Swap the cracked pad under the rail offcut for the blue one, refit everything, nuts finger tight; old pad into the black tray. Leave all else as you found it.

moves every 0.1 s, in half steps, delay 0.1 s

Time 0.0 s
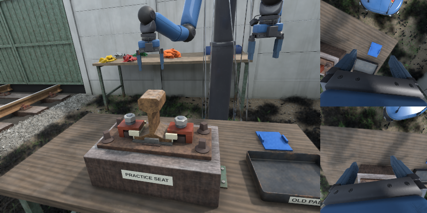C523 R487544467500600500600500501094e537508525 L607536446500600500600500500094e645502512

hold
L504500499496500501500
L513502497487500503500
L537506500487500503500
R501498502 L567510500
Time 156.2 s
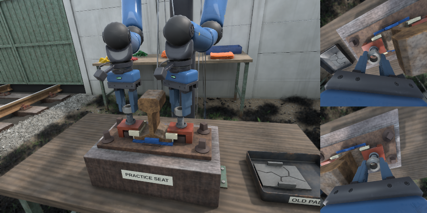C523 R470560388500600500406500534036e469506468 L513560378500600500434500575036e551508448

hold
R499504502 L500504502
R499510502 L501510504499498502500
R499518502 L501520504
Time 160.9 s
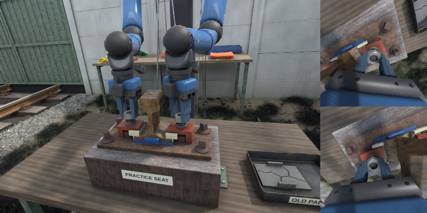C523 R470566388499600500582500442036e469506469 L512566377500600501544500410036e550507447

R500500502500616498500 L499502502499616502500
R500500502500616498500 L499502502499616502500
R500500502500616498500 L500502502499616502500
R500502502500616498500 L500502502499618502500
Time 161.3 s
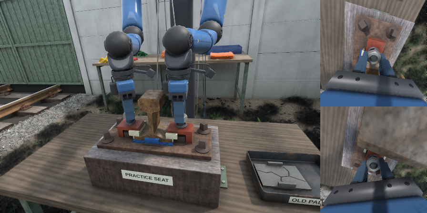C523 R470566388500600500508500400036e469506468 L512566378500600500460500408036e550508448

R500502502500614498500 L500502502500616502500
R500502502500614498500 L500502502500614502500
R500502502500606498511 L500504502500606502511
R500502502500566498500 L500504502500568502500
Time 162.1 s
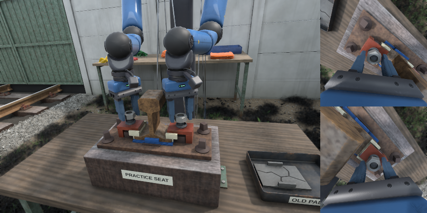C523 R470567389500600501423500436047e469506469 L512567378500600500402500481047e551508449

hold
L500498500
hold
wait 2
R500500500498452499500 L500500498500452498500
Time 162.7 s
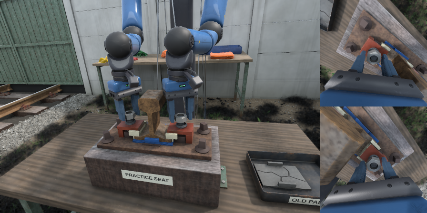C523 R470567389500600500427500432047e469506469 L512567378500600500403500476047e551508449

R500500498498402499500 L501500496500402498500
R498498500500386500500 L501498498500386500500
R500498500500386502500 L500500500500386500500
R500500500498386500500 L500500500500386500500
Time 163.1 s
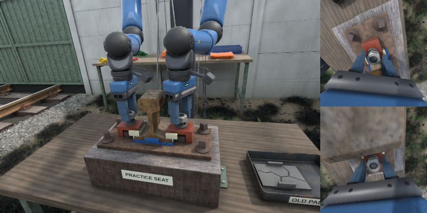C523 R470567388500600500492500400047e469506469 L512567378500600500445500417047e551508448

R500500500500384500500 L500500500500384500500
R500498500500384500500 L500498502500384500500
R500498500500384500500 L500498502500384500500
R500500502498386500500 L500500500500386500500
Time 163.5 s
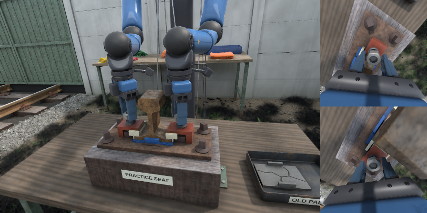C523 R470567388501600500572499430047e469506469 L512567378500600500529500404047e551508448

R500500500498386500500 L500500500500386500500
R500500500500384502500 L500500500500384500500
R500498500500384502500 L500500502500384500500
R500498502500386500500 L500498500500386500500
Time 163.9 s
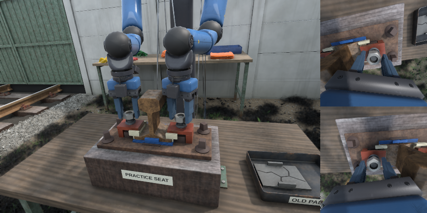C523 R470567388500600500600500510047e469506469 L512567378500600500592500461047e550508448

R500500502500386500500 L500498500500386500500
R500500500498384500500 L500500500498384500500
R500498500498384500500 L500500502498384500500
R500498500500384500500 L500498502500384500500
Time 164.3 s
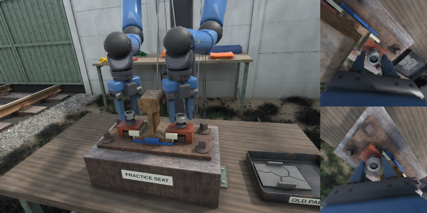C523 R470567388501600499557500583047e469507469 L512567378500600499589500545047e551508448

R500500500500386502500 L500498500500386500500
R500500500498386500500 L500500500500386500500
R500500502498384500500 L500500500500384500500
R500498500500384500500 L500498500498384500500
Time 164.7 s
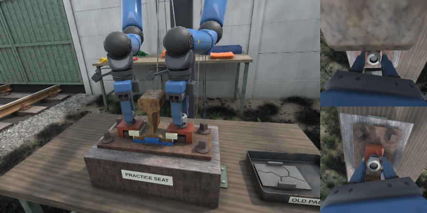C523 R470567388501600499473501596047e469507469 L512567378501600500523500597047e550508448

R500498500500386502500 L500498500498386500500
R500498500498388500500 L500500502500388500500
R500500502498396500460 L500500500500396500460
R500500500500434500460 L500500500500434500460
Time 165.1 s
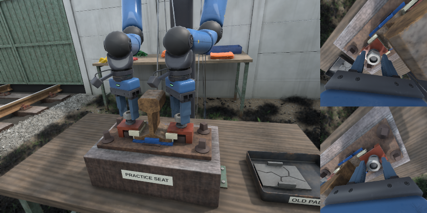C523 R470566388500600499411501545047e469507469 L512567378501600500443500582047e550508448

R500500500500474500460 L500498500500474500460
R500498500500494500500 L500498500500494500460
R500500502500500500490 L500498500500500500490
R500500502500500500490 L500498500498500500490
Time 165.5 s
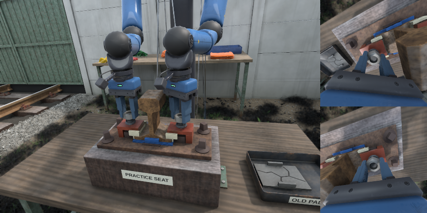C523 R470566388500600500406501534036e469507469 L512567378501600500434500575036e550508448

R500500502500500500490 L500498500498500500490
R500500502500500500490 L500498500500500500500
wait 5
R500500500500548500500 L500500500500548500500
R500500502500596500500 L500500500500598500500
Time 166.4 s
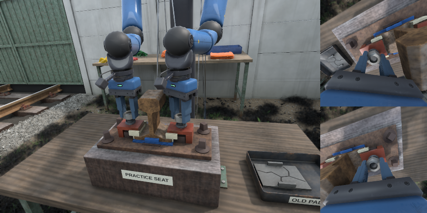C523 R470566388500600500408501538036e469507469 L512567378500600500437500578036e550508448

R500500500500614500500 L500500500500614500500
R500500500502616500500 L500500500500614500500
R500500500501616498500 L500500500500616500500
R500500500500614498500 L500500500500616500500
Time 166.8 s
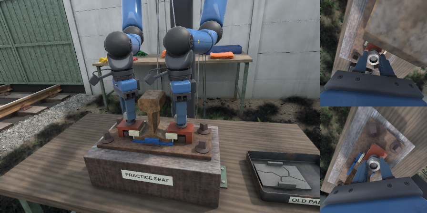C523 R470567388500600500469500595036e469506469 L512567378500600500518500598036e551508448

R500500500500614498500 L500500500500616500500
R500500500500616498500 L500500500500614500500
R500500500500616498500 L500500500500614500500
R500500500500616498500 L500500500500616498500
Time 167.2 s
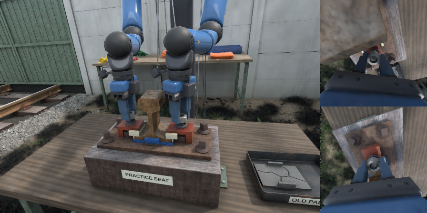C523 R470567389500600500561500579036e469507469 L512567378500600500592500540036e551508448

R500500500500616498500 L500500500500616498500
R500500500500616498500 L500500500500616498500
R500500498500614498500 L500500500500616498500
R500500498500614498500 L500500500500616498500
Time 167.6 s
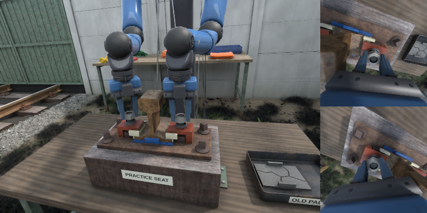C523 R470567389500600500599500515036e469507469 L513567378500600500594500465036e551508448

R500500498500616498500 L500500500500614498500
R500500498500616498500 L500500500500614498500
R500500498500616498500 L500500500500616498500
R500500498500616498500 L500500500500616498500
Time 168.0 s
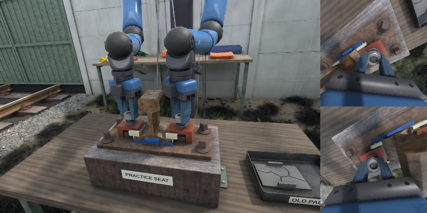C523 R470567389500600500575500434036e469506469 L513567378500600500534500406036e551508448

R500500498500616498500 L500500500500616498500
R498500499500614498500 L500500500500616498500
R498500500500616498500 L498500500500616498500
R498500500500616498500 L498500500500614498500
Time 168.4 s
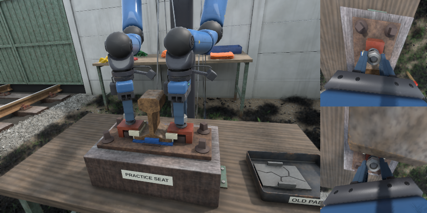C523 R470567388500600500487500401036e469506468 L513567378500600500440500420036e550508448

R498500500498614499500 L500500500500614500500
R498500500498604499511 L500500500500604500511
R498500500500566498500 L500500500498566500500
R498500500500526500500 L500500500498526500500
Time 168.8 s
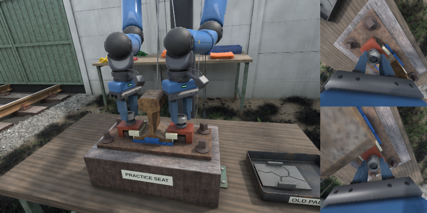C523 R470567388500600500427500431036e469506468 L513567378500600500403500475036e551508448

R498500500498506500500
hold
hold
hold
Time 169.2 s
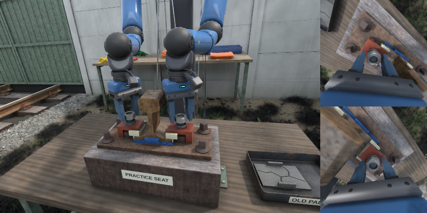C523 R470567388500600499423500436047e469507469 L512567378500600500402500480047e551508448

hold
hold
R502498501502452500500 L500498502502452500500
R502498501502404500500 L500498502502404500500
R502500500500386500500 L500498500500388500500
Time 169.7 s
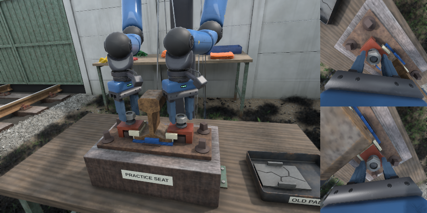C523 R470567389500600500451500413047e469506468 L513567378500600500415500447047e550508448

R502500500500384500500 L500500500500386498500
R500498500500384500500 L500500502500386498500
R500498500500386500500 L500498502500386500500
R500500502500386500500 L500498500500384500500
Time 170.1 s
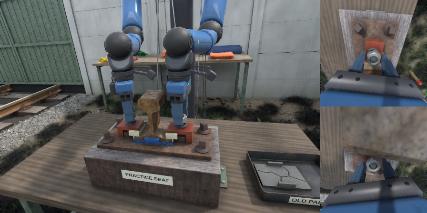C523 R470567388500600500535500406047e469506468 L513567378500600500485500401047e550508448

R500500502500384498500 L500500500500384500500
R500500500500384498500 L500500500500384500500
R500498500498384500500 L500500500500384498500
R500498500498386500500 L500498500500386498500
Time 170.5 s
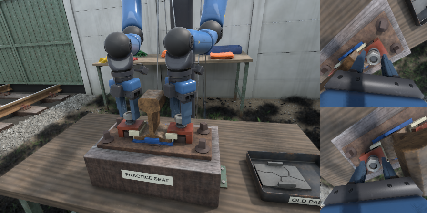C523 R470567388500600500594500467047e469506469 L513567378501600501566500425047e550508448

R500500500500386500500 L500498502498386500500
R500500500500384500500 L500500502498386500500
R500498500500384500500 L500500500500384500500
R500498502500386500500 L500498500500384500500
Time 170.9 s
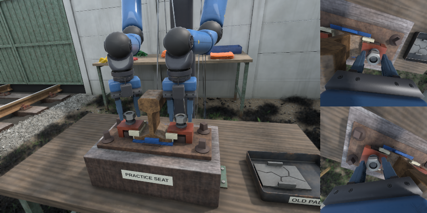C523 R470567388501600500586499551047e469506468 L513567378500600500600500503047e550508448

R500500500498386500500 L500498500500386500500
R500500500498384500500 L500500500500386500500
R500498500500384500500 L500500500500384500500
R500498502500386500500 L500500502500384498500
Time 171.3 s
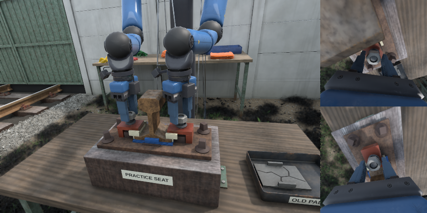C523 R470567388500600500516500599047e469506468 L513567378500600501562499578047e550508448

R500500502500386500500 L500498500500386498500
R500500500500384500500 L500498500498386500500
R500498500498384500500 L500498500498384500500
R500498500498386500500 L500500502500386500500
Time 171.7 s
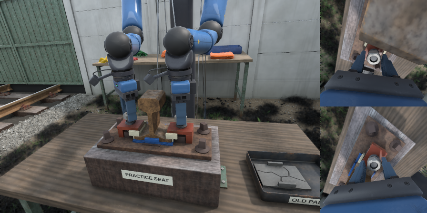C523 R470567388500600500435500576047e469506468 L513567378500600500480500598047e551508448

R500500500500396500460 L500500502500396500460
R500500500500434500460 L500500500500434500460
R500500500500474500460 L500500500500474500460
R500500502500496500462 L500498500
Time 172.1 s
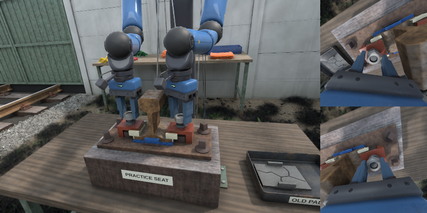C523 R470567389500600500406500534036e469506468 L512567378500600501434500576047e550508448

hold
L500500500500500500463
R502500500500500498500
hold
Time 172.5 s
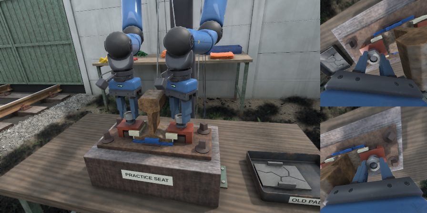C523 R470567389500600500406500534036e469506468 L513567378500600500434500575036e550508448

hold
R502500500500548498500 L500500500500548500500
R502500500500596500500 L500500500500596500500
R502500500500614500500 L500500500500614500500
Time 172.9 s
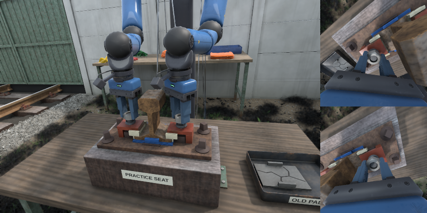C523 R470567389500600500423500564036e469506468 L513567378500600500465500594036e550508448

R502500500500616500500 L500500500500616500500
R502500500500616500500 L500500500500616500500
R502500500500616500500 L500500502502614500500
R502500500500616500500 L500500502502614500500
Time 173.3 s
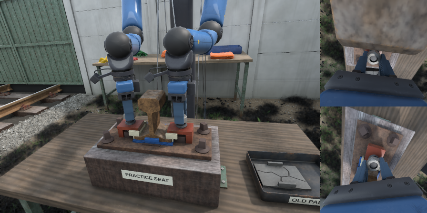C523 R470567389500600500500500600036e469506468 L513567378501600500549500587036e550508448

R502500500500616500500 L500500502502616500500
R502500500500616500500 L500500502502616500500
R502500500500616500500 L500500502502616500500
R502500500500616500500 L500500502502616500500
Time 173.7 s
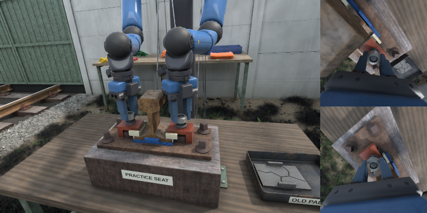C523 R470567388500600500576500565036e469506468 L513567378500600500598500519036e551508448

R502500500500616500500 L500500502502616500500
R502500500500616500500 L500500502502616500500
R502500500500616500500 L500500502502614500500
R502500500500616500500 L500500502502614500500
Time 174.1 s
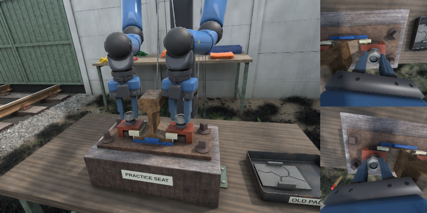C523 R470567388500600500599500483036e469506469 L512567378500600499578500437036e551508448

R502500500502616500500 L500500502502616500500
R502500500502616500500 L500500502501616498500
R502500500500616500500 L500500502501616498500
R502500500500616500500 L500500502502616500500
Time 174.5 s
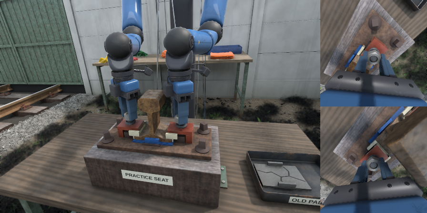C523 R470567388500600500541500409036e469506469 L512567378500600500490500400036e551508448

R502500500502616500500 L502500501502616500500
R502500500500616500500 L502500501502616500500
R502500500500616500500 L500500502502614500500
R502500500500614500500 L500500502502612500500
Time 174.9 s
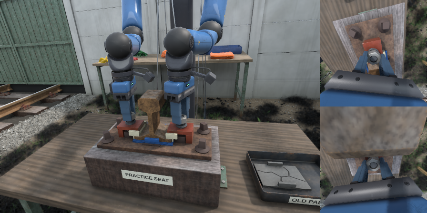C523 R470567389500600500466500406036e469506468 L512567378500600500424500435036e551508448

R502500500500606500511 L500500500502604500511
R502500500500568498500 L500500500502568500500
R502500500500526498500 L500500500500526500500
hold
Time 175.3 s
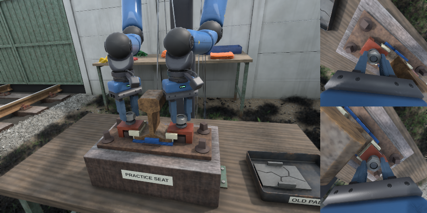C523 R470567388500600500424500435047e469506469 L512567378500600500402500480036e551508448

hold
hold
hold
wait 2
R500500502500452502500 L502500501500454498500
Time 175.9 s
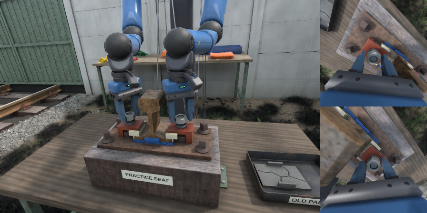C523 R470567388501600500424500435047e469506469 L512567378500600500402500480047e551508448

R499498502500404502500 L502500501500404498500
R498498500500388502500 L500498500500386500500
R498498500500386500500 L500498500500386500500
R500500500502384500500 L500498500500386500500
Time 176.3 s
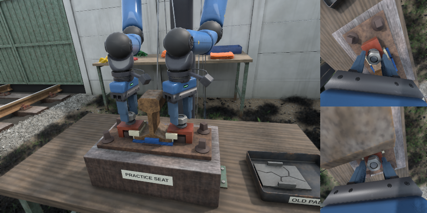C523 R470567389499600500481500402047e469506469 L513567378500600500436501423047e550508448

R500500500502384500500 L500500500500384500500
R502498500500386500500 L500500500498384500500
R500498502500386500500 L500500500500384498500
R500500502500384500500 L500498502500386500500
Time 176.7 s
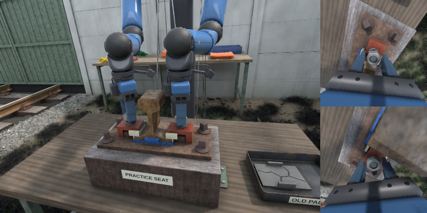C523 R470567388499600500563501422047e469506468 L513567378500600500518500402047e550508448

R500500500500384500500 L500498502500386500500
R500498500502386500500 L500500502500384500500
R500498500502386500500 L500498500500384500500
R500498500500384500500 L500498500500386500500
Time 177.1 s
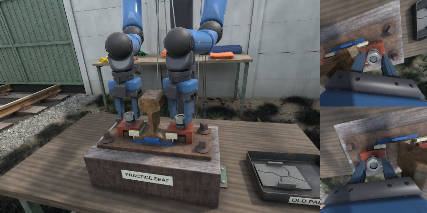C523 R470567389499600501600501498047e469506468 L513567378500600500587500450047e551508448

R500500500500384500500 L500500500500386498500
R500500500500384500500 L500498500500384498500
R500498500500386500500 L500498500498384500500
R500498502502386500500 L500498500498386500500
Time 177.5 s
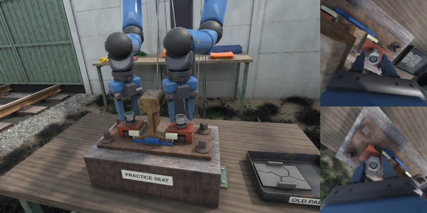C523 R470567388499600500565500576047e469506469 L513567378501600500594499534047e550508448

R500498502502384500500 L500500502500386500500
R500500500500384500500 L500500500500384500500
R500500500500386498500 L500500500500384500500
R500498500500386500500 L500498500498386500500
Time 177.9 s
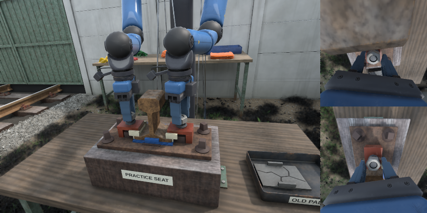C523 R470567389500600501474499596047e469506468 L513567378500600501524499597047e550508448

R500498500500384500500 L500498500498386499500
R500500502500386500500 L500498502500386500500
R500498500500396500460 L500498500500396500460
R500498500500434500460 L500500500500434500460
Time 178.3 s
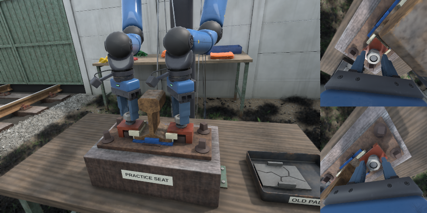C523 R470567389499600500415499553047e469506469 L513567378500600500451500587047e551508448

R500500500500474500460 L500500500500474500460
hold
R500500500500500500490 L500500500500500500464
R500500500500500500490
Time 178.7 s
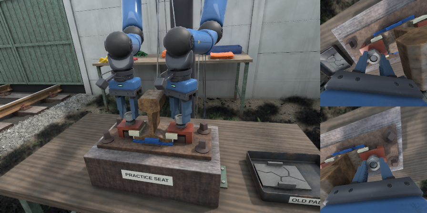C523 R470567389499600500406499534036e469506468 L513567378500600500435500576036e550508448

R500500500500500500490
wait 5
R500500500500550500500 L500500500500548500500
R500500500500598500500 L500500500500596500500
R500500500500614500500 L500500500500614500500
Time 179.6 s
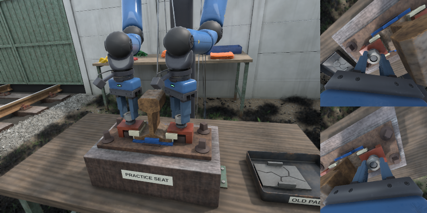C523 R470567389500600500424499565036e469506468 L513567378500600500465500594036e550508448

R500500500500614500500 L500500500500616500500
R500500500500614500500 L500500500500616500500
R500500500500616500500 L500500502500614500500
R500500500500616500500 L500500502502614500500
